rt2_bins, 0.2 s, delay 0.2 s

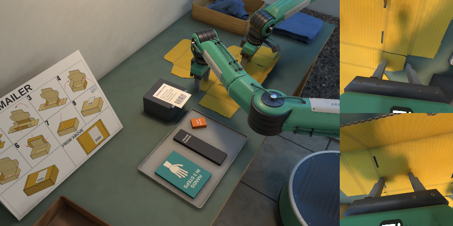R 651 5 16, 13 0 -99, -2 100 0, 70. L 736 217 18, 0 -8 -100, -1 100 -8, 55. Base. Camera 335 1044 838, 37 -56 -74, -82 -57 1

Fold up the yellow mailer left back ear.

0 128 128 128 128 128 128 93 128 127 128 128 128 128 127 128 128 128
